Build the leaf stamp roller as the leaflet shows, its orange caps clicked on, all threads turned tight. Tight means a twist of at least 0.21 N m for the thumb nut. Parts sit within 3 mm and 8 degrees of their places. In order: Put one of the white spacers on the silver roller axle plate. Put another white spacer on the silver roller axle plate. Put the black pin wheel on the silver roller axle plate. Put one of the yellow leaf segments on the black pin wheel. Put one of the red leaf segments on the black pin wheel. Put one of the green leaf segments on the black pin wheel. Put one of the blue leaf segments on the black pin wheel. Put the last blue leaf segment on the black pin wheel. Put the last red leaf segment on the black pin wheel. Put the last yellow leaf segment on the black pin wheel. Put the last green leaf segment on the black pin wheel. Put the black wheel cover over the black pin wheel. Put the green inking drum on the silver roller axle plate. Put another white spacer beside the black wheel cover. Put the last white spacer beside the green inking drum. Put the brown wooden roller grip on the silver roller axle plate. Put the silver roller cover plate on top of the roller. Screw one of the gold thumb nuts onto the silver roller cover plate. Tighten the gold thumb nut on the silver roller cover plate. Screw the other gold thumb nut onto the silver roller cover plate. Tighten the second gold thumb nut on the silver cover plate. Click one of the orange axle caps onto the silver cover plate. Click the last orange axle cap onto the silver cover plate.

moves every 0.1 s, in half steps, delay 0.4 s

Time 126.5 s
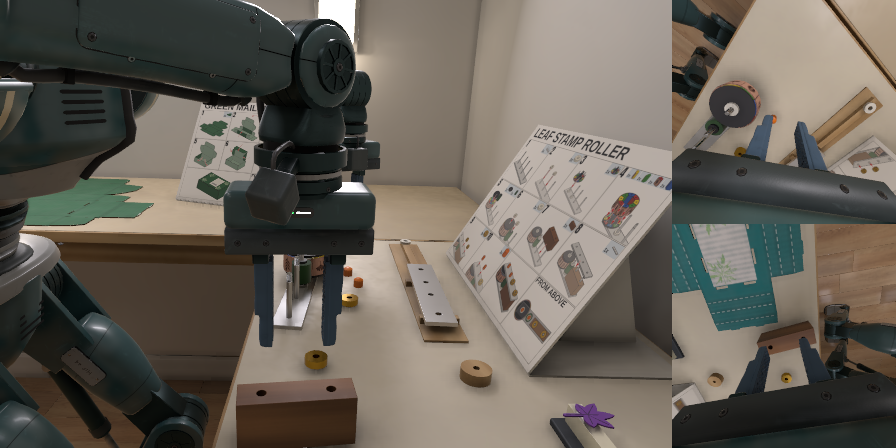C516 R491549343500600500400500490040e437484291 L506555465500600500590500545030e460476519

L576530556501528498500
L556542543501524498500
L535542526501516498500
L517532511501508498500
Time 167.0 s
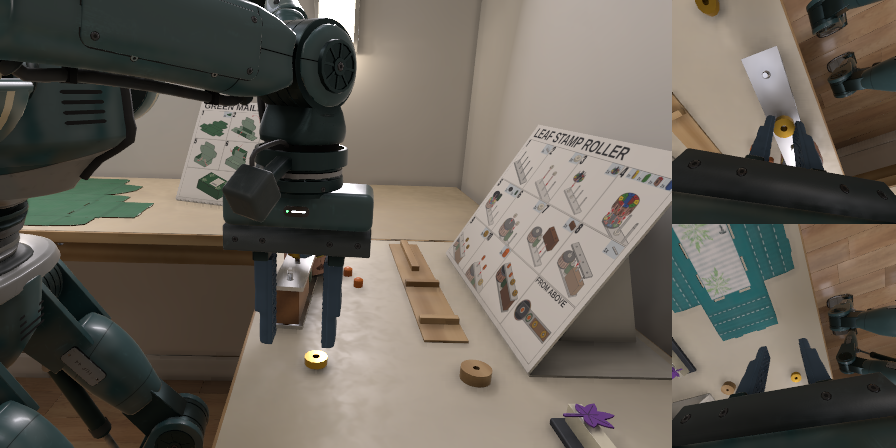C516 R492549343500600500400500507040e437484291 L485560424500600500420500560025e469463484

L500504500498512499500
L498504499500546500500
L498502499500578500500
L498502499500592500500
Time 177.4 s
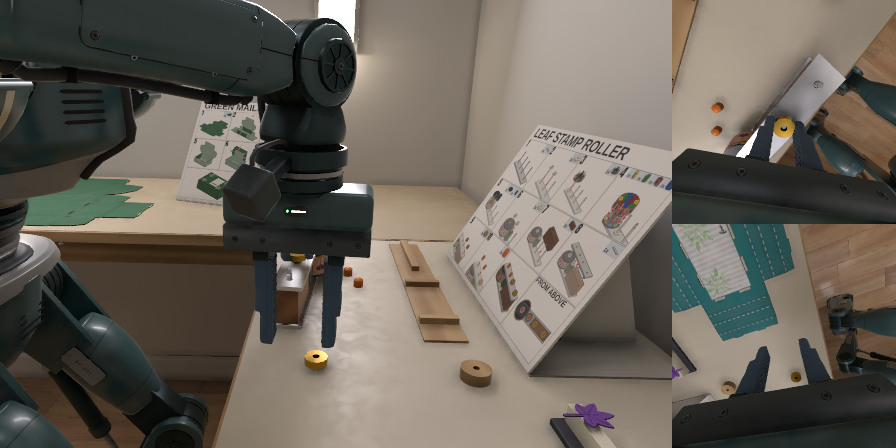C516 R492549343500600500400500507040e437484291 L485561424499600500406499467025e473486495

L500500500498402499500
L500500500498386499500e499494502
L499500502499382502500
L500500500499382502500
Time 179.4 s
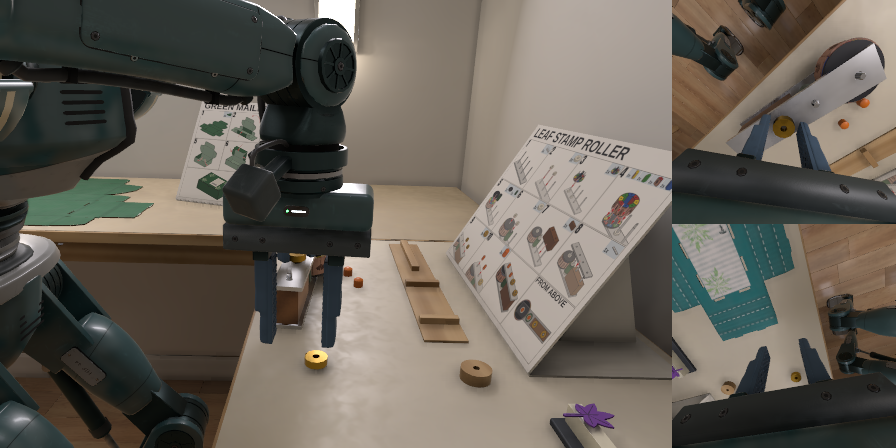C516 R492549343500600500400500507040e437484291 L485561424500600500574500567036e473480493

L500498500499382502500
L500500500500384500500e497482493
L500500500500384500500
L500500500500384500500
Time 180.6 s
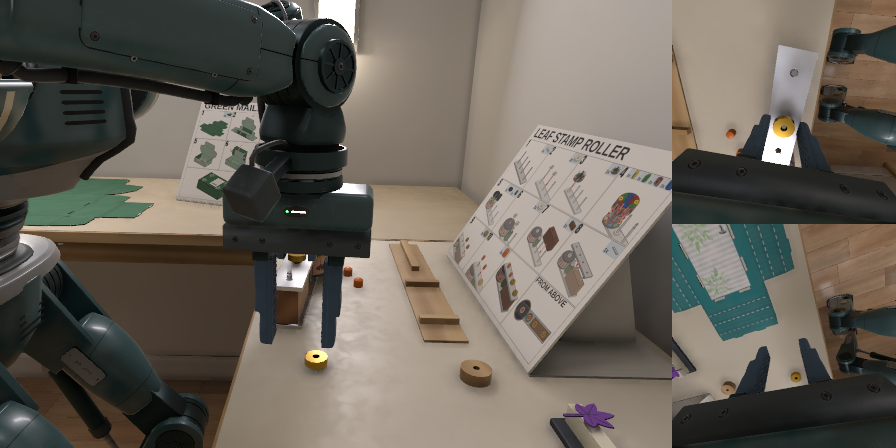C516 R492549343500600500400500507040e437484291 L485561424500600500401500514036e472474490

L500500500501594498500e501504503
L500500500501604498500
L498500499500608500500
L498500499500608500500
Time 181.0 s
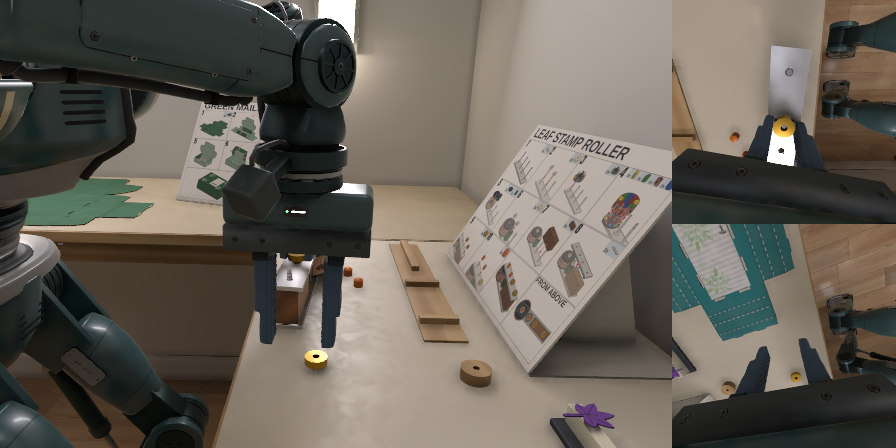C516 R491549343500600500400500507040e437484291 L485561424500600500404500527027e472474491

L498500499501610498500
L498500499500608500500
L498500499500608500500e501506503
L500500500500610500500
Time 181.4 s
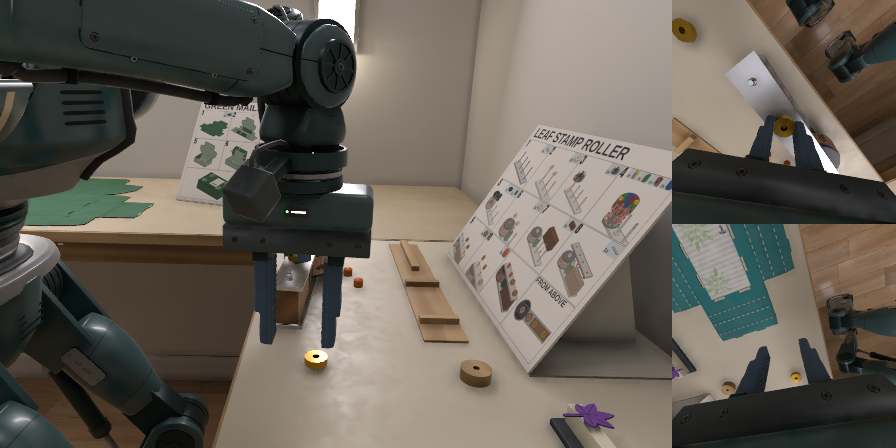C516 R492549343500600500400500507040e437484291 L485561424500600500447500585025e473476492

L500500500500608500500
L500500500501608498500
L500500500501610498500
L500500500501608498500e501502503
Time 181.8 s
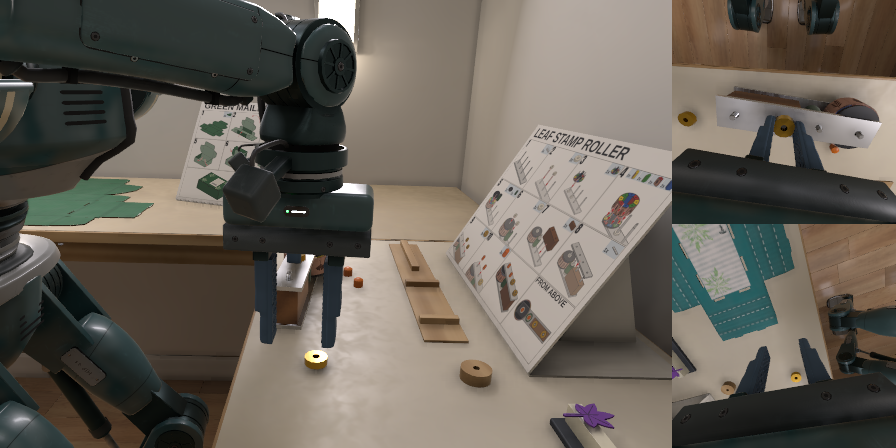C516 R492549343500600500400500507040e437484291 L485561424500600500525500597025e473479493

L502500501500608500500
L502500501501608498500
L502500501501610498500
L502500501499610497500
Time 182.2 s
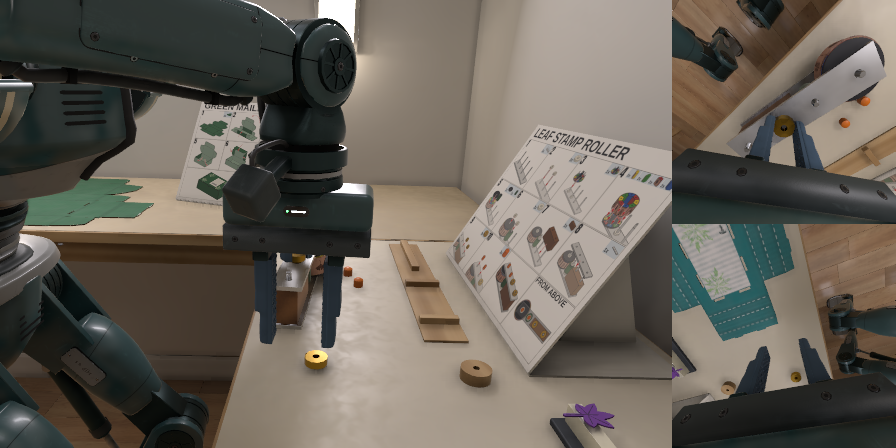C516 R492549343500600500400500507040e437484291 L485561424500600500587500549025e473481494

L502500501498608499500e498500506
L500500500500608500500
L500500500501610498500
L500500500501610498500
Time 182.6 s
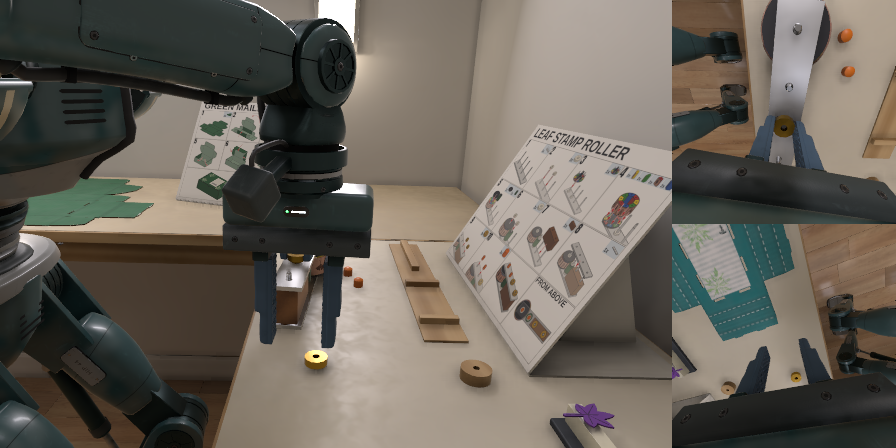C516 R492549343500600500400500507040e437484291 L485561424500600500595500470025e473483494

L502500501501608498500
L502500501500608500500
L502500501501610498500e500500500
L500500500501608498500
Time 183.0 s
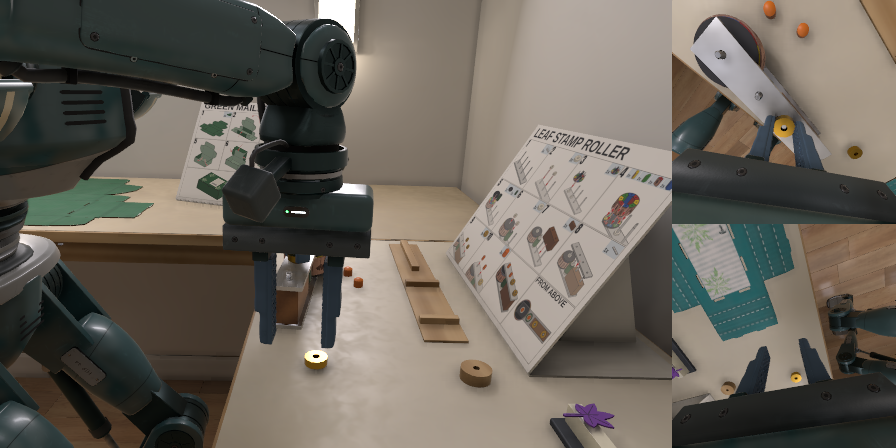C516 R492549343500600500400500507040e437484291 L485561424500600500544500410025e473484494

L500500500501610498500
L500500500501608498500
L500500500501602498500
L500500500501564498500
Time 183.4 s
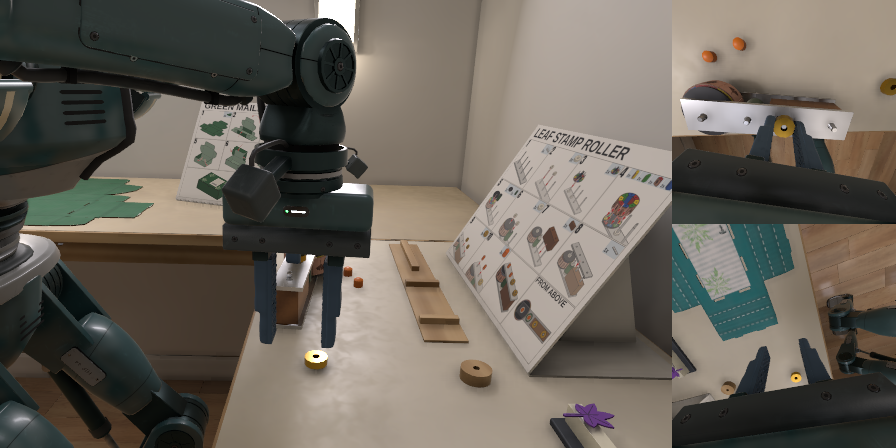C516 R492549343500600500400500507040e437484291 L485561424500600500467500406025e473485495

L500500500500526500500
hold
hold
L500500500501484498511e499488497
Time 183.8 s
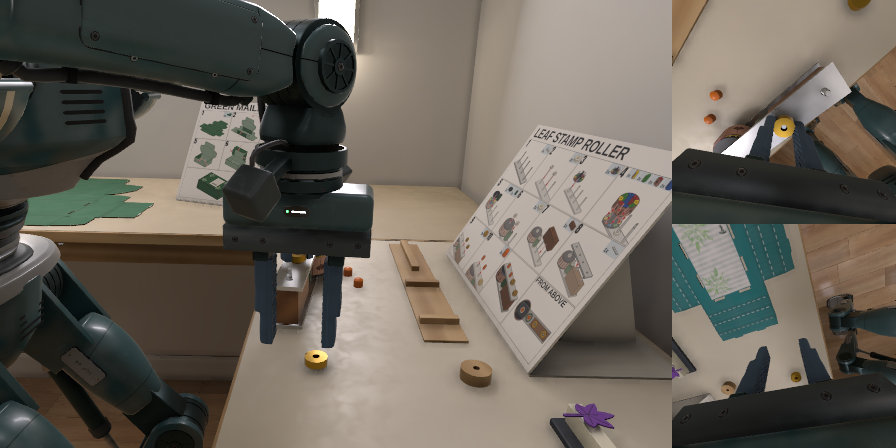C516 R492549343500600500400500507040e437484291 L485561424500600500410500456025e473487495

L500500500500464500500
L500500500500430500500
L502500501500400500500
L500500500500386500500
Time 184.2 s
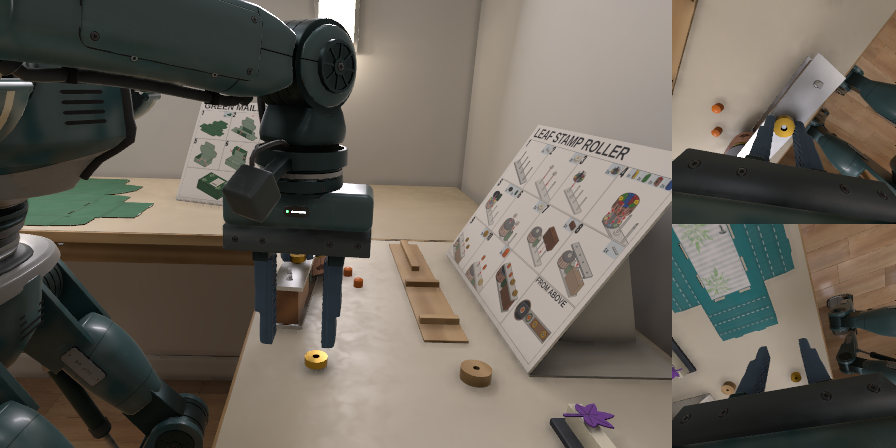C516 R492549343500600500400500507040e437484291 L485561424499600500406499467025e473487495

L500500500499382502500
L500500500499382502500e499492502
L500500500500382500500
L500498500500384500500
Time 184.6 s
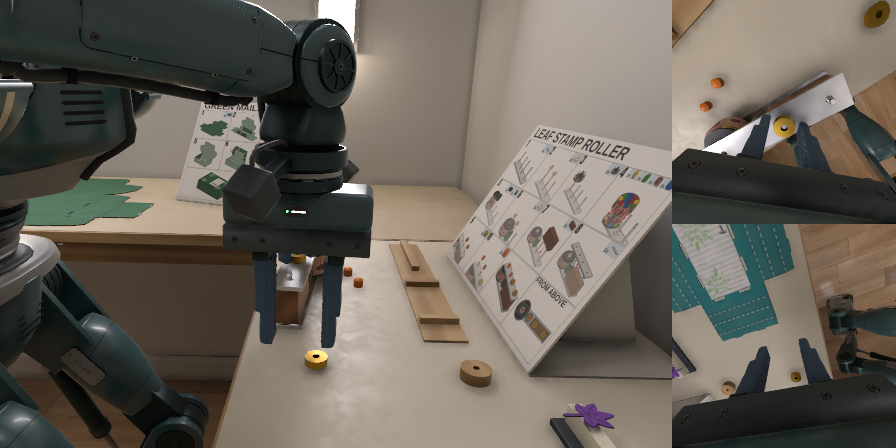C516 R492549343500600500400500507040e437484291 L485561424500600500432500427036e473485495

L497500501500382500500
L499500502500382500500
L500500500500384500500e499490497
L501500498497380501500
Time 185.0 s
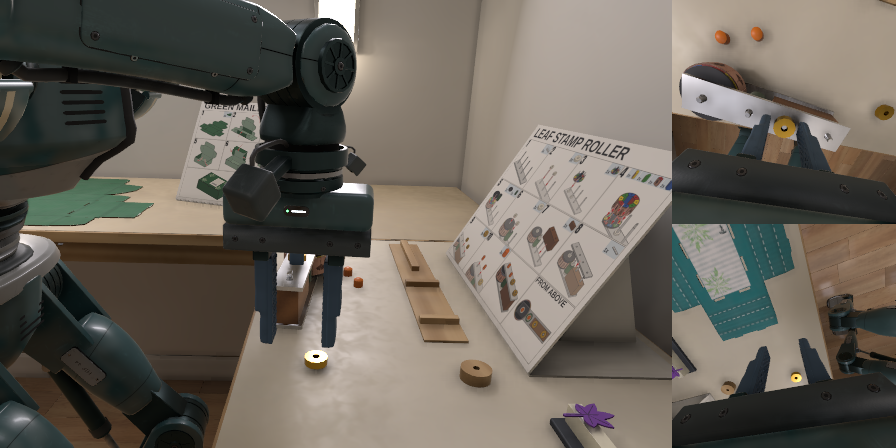C516 R492549343500600500400500507040e437484291 L485561424500600500512500401036e473484495

L498500499497382501500
L500500500500384500500e499490497
L500500500500382500500
L501500498499382502500
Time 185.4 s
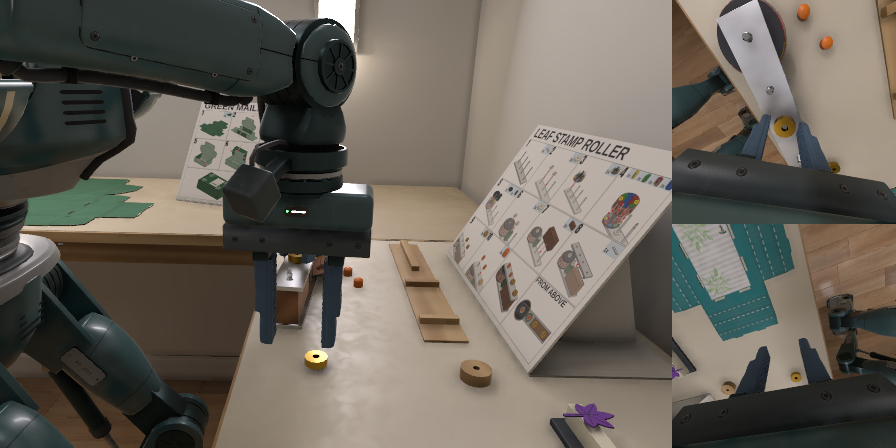C516 R492549343500600500400500507040e437484291 L485561424500600501584500445036e473483494

L500500500499382502500e499490494
L500500500500382500500
L498500499500382500500
L500500500499382502500
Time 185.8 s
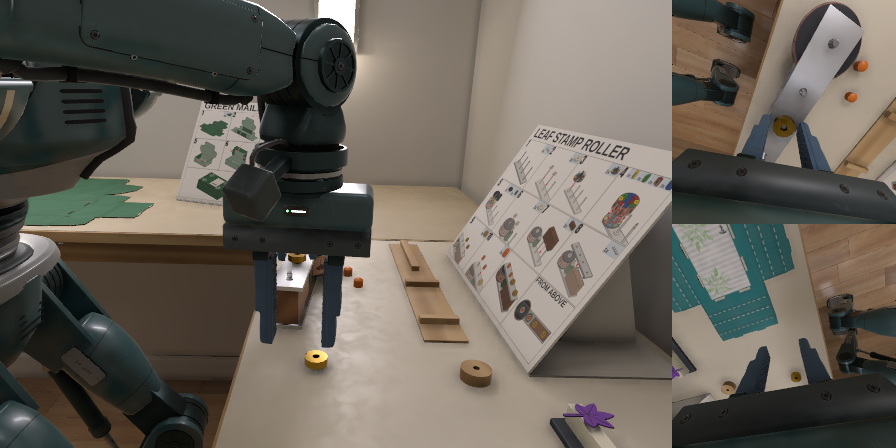C516 R492549343500600500400500507040e437484291 L485561424500600500596500529036e473481494

L500500500499384502500e498486496
L500500500500384500500
L501498498500384500500
L500500500499382502500
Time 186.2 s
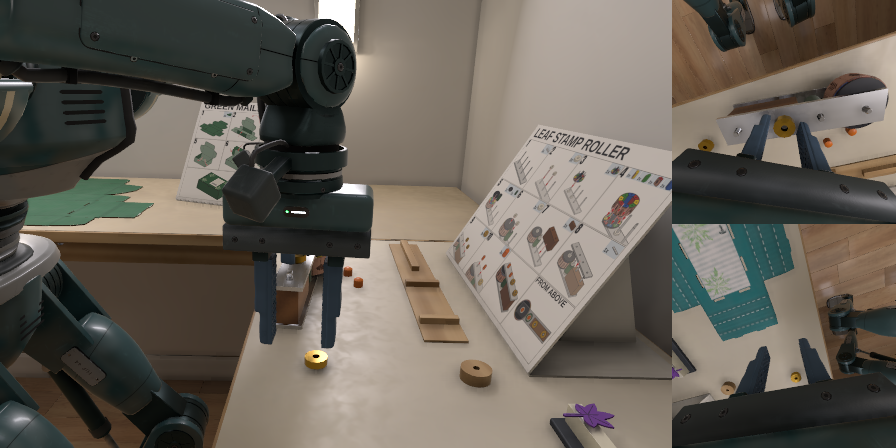C516 R491549343500600500400500507040e437484291 L485561424500600500539500592036e473479493

L500500500499382502500
L500500500500384500500
L502500501500390500500e497482491
L500500500500432500500
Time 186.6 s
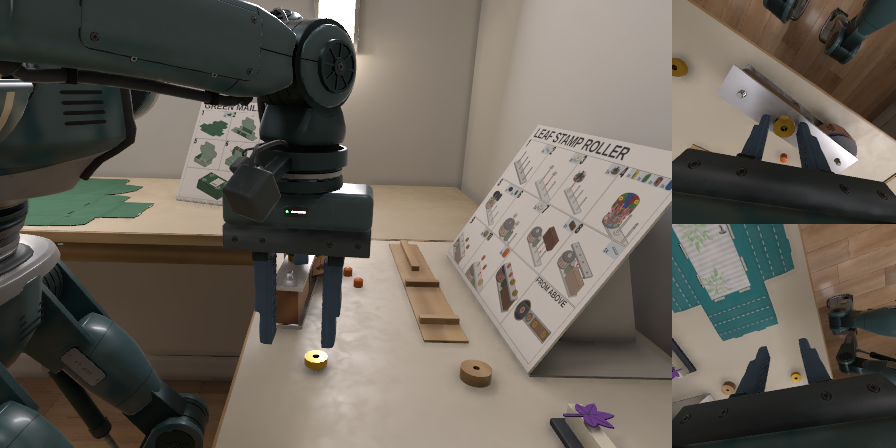C516 R491549343500600500400500507040e437484291 L485561424500600500456500590036e473477492

L500500500500474500500
L500500500
hold
L500500500500504500464
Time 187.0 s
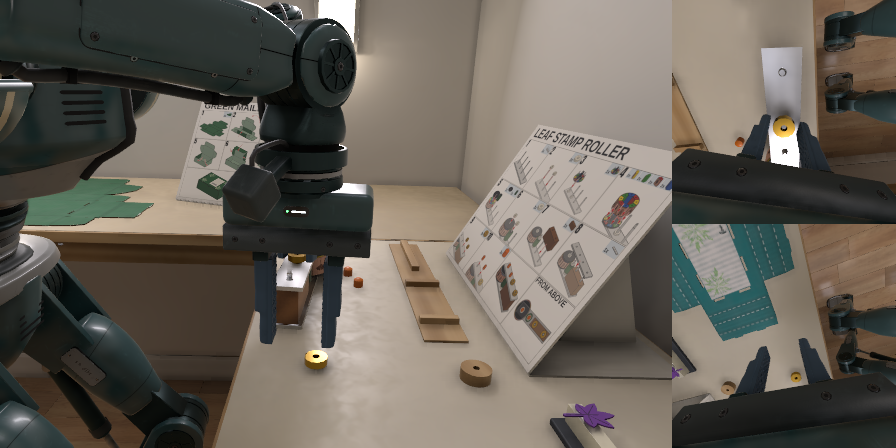C516 R492549343500600500400500507040e437484291 L485561424500600500403500525036e472474491

L500500500500518500500
L500500500500538500500
L500500500500568500500
L500500500500594500500
